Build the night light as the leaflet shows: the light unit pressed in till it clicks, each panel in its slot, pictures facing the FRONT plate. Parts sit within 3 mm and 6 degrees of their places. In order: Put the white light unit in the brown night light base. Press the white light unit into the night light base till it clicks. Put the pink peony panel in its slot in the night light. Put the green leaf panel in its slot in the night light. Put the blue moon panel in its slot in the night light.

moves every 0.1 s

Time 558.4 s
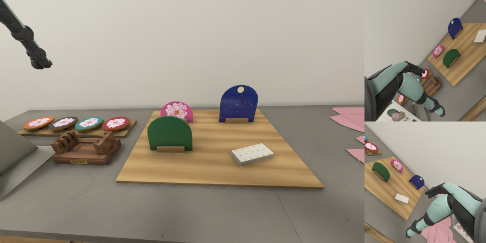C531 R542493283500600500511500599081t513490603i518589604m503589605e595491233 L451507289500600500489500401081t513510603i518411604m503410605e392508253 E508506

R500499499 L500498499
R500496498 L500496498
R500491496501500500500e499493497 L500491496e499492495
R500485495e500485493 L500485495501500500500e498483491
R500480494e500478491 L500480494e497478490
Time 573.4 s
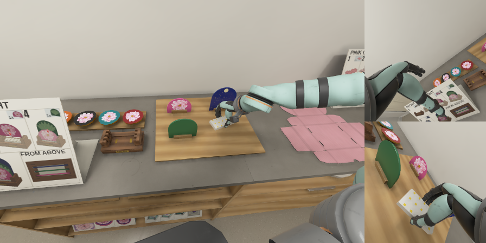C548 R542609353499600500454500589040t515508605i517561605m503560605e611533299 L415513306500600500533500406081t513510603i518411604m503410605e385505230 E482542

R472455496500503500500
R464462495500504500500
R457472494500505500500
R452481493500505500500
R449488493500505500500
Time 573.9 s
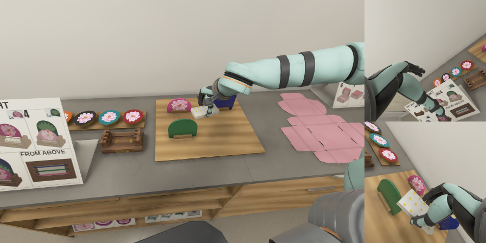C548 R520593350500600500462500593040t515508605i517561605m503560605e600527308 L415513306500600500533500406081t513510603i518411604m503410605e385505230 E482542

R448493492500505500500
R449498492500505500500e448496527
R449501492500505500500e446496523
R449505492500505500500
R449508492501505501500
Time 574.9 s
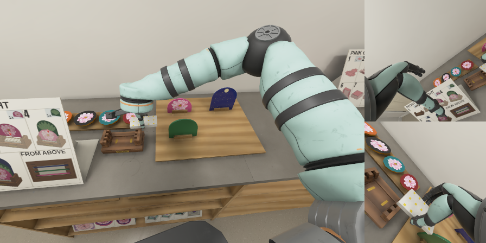C548 R464604342500600500482500598040t515508605i517561605m503560605e541531323 L415513305500600500533500406081t513510603i518411604m503410605e385505229 E482542

R455521494501505500500
R458521494501504501500
R462519495500504501500
R472513496500503501500
R483508497
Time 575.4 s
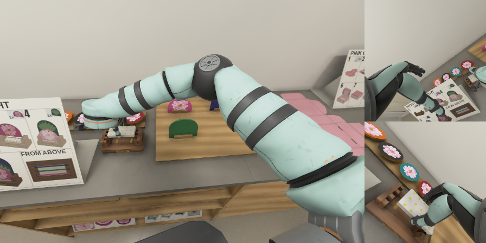C548 R444614339501600499489501599040t515508605i517561605m503560605e518542316 L415513305500600500533500406081t513510603i518411604m503410605e386505230 E482542

R493503499501500501500
R499500500
hold
hold
hold
hold
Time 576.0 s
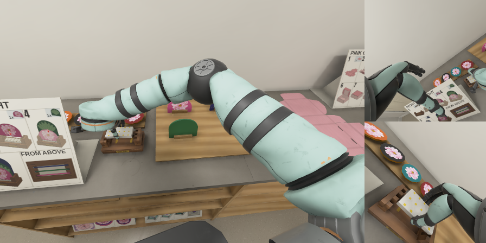C548 R442615339500600500489500599040t515508605i517561605m503560605e515544315 L415513306500600500533500406081t513510603i518411604m503410605e386505229 E482542

R502498500
R503498500
hold
hold
hold
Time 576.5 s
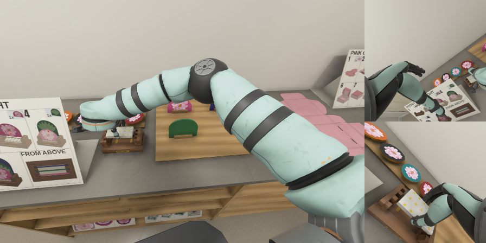C548 R443615339500600500489500599040t515508605i517561605m503560605e516544315 L415513306500600500533500406081t513510603i518411604m503410605e386505230 E482542

R501501500498500500500
R501505500497499499500
R501507500497498499500
R501508500498499500500
R501510499499500500500
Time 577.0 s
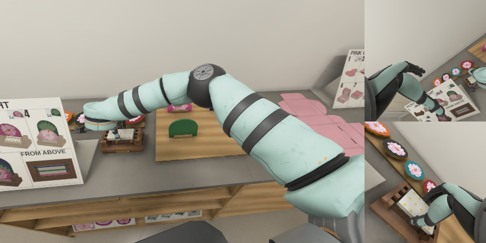C548 R442619339501600496488504599040t515508605i517561605m503560605e516547315 L415513306500600500533500406081t513510603i518411604m503410605e386505229 E482542

R501512499e499515499
R501512499e499515499
R502510499
R502508500
R501505500
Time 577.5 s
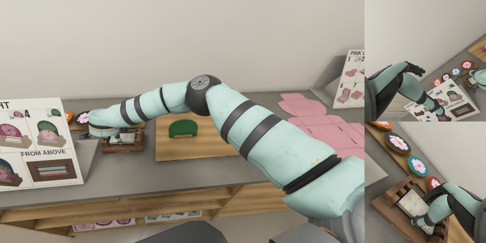C548 R442626340501600495488505599040t515508605i517561605m503560605e515552315 L415514306500600500533500406081t513510603i518411604m503410605e386505230 E482542

R501503499
R501502499
hold
hold
R502498499
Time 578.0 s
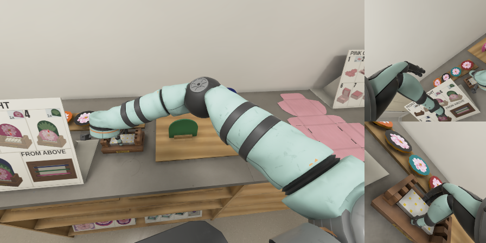C548 R442627339501600495488505599040t515508605i517561605m503560605e514554315 L415513306500600500533500406081t513510603i518411604m503410605e386505230 E482542

hold
Rt500507499i500501500m500502500
Rt500502500i501500500m500501500
R501497499t500499500i500501500
R501496500t500498500
R501494500t500498500i499501500m500501500
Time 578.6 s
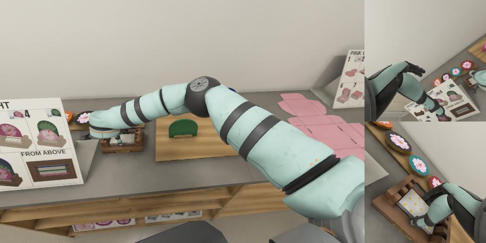C548 R442627340501600496488505599043t515507605i517562605m503562605e515553315 L415513306500600500533500406081t513510603i518411604m503410605e386505230 E482542

R502490498t500497500i500502500m500502500
R502487495t500495500i500507500m500507500
R502489486t499497500i500509500m500510500
R503494477t498500499i500508500
R503499478t498502499
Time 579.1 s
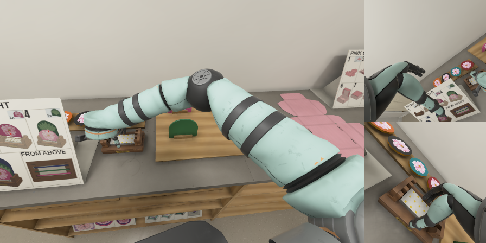C548 R443623334501600496488504599055t514503605i517571605m503571605e515549315 L415514306500600500533500406081t513510603i518411604m503410605e385505229 E482542

R502501483t499503499
R502504490
R502505497
R501505499
R501504499
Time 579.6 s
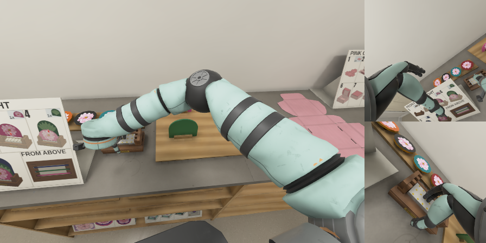C548 R443625330501600496488504599054t513506604i517573605m503573605e514549315 L415514306500600500533500406081t513510603i518411604m503410605e386505230 E482542

hold
Ri501500500
L501499500
hold
R501499499t499504501i500496501m500497501
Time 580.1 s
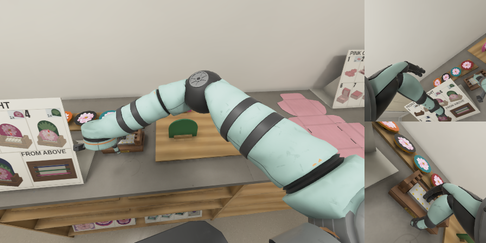C548 R443625330501600496488504599054t513506604i517573605m503573605e514550315 L415514306500600500533500406081t513510603i518411604m503410605e385505230 E482542

R501491499t499506500i500494500m500492500
R503481501m500490500
R514473511t500504500i500496500m500495500
R526471523t500504500i500495500m500496500
R533476531t500504500e536488516
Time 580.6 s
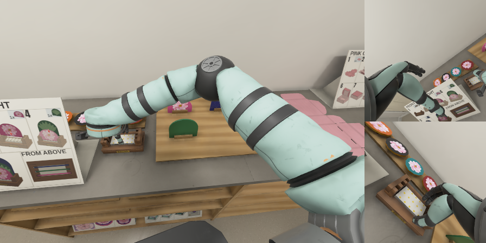C548 R449616335501600496488504599040t513513604i517566605m503564605e521542318 L415514306500600500533500406081t513510603i518411604m503410605e386505230 E482542

R537482535501500500500t500499500i500499500m500499500
R539487537t500505500i500497500m500498500
R538488537501500500500t500501500i500499500m500499500
R538489536t500505500i500497500m500498500
R539489536501500500500t500501500i501500500m500501500
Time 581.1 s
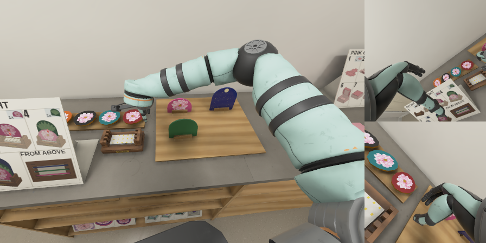C548 R468608355501600497488503599033t513516604i517562605m503562605e542537325 L415513305500600500533500406081t513510603i518411604m503410605e385505229 E482542

R539489536m500501500
R539490537501500500500t500499500i500501500
R538491536502500500500
R538492536
R536496535501501501500
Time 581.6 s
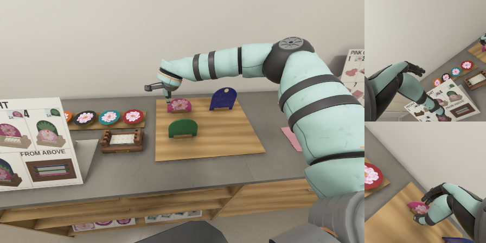C548 R489604377500600499487501599033t513517604i518562605m503562605e558537326 L415513306500600500533500406081t513510603i518411604m503410605e385505229 E482542

R533500531
R524504522501500500500
R514507512
R506505505
hold
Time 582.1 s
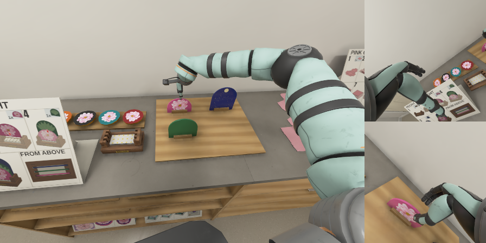C548 R500606388500600499488501599033t513516604i518562605m503562605e563540326 L415513305500600500533500406081t513510603i518411604m503410605e385505229 E482542

hold
hold
hold
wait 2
R500499498
hold
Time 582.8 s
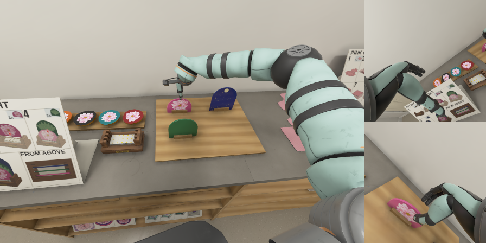C548 R499607387500600500488500599033t513516604i518562605m503562605e563540326 L415513305500600500533500406081t513510603i518411604m503410605e385505229 E482542

hold
hold
R500503499t500505500i500495500m500495500
R500509499
R501514499t500505500i500495500m500495500
R501515499i500498500m500499500
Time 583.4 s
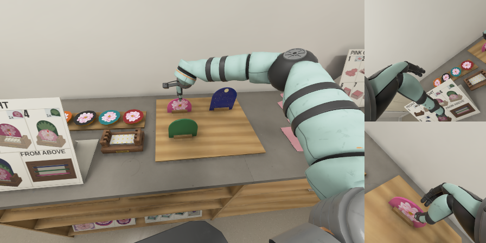C548 R499611388500600500488500599024t513521604i518558605m503558605e563542326 L415513305500600500533500406081t513510603i518411604m503410605e385505229 E482542

R501513499t501508498i500495499m500498499
R501509499t500501500i500499500m500499500
R500504498t500506499i500496499m500497500
Rt499497501i500502501m500500501
hold
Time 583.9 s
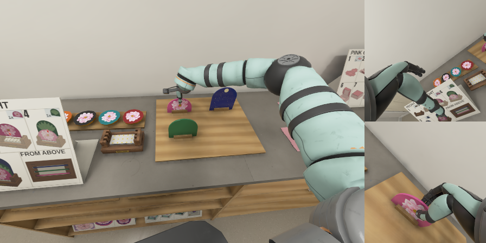C548 R499616387500600500488500599016t513526604i518554605m503555605e562545326 L415513305500600500533500406081t513510603i518411604m503410605e385505229 E482542

R501498499m500501500
Rt501505500i500495500m500494500
Rt501508500i501494500m500495501
Rt501508500i500494500m500495501
Rt501509499i500493498m500494500
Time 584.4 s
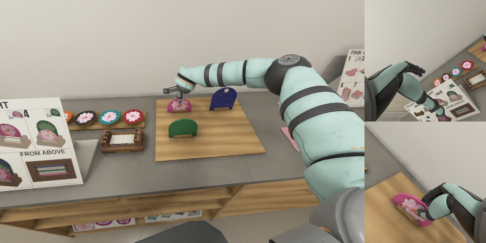C548 R499615387500600500488500599009t513529605i518551606m503551606e562545326 L415513305500600500533500406081t513510603i518411604m503410605e385505229 E482542

Ri499492498m500494499
Ri499493498
Rt500506499i499493498m500497499
Rt500510497i500491496m500496498
Rt501514495i500491496m500495497
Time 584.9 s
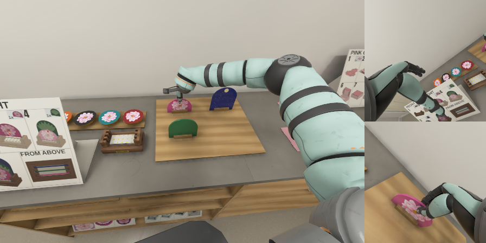C548 R499615387500600500488500599001t513532605i517546605m503547606e562545326 L415513305500600500533500406081t513510603i518411604m503410605e385505229 E482542

Rt501515494i500491496m501494497
Rt501517494i499491496m501494497
Rt500517493m501493497
hold
R501497499
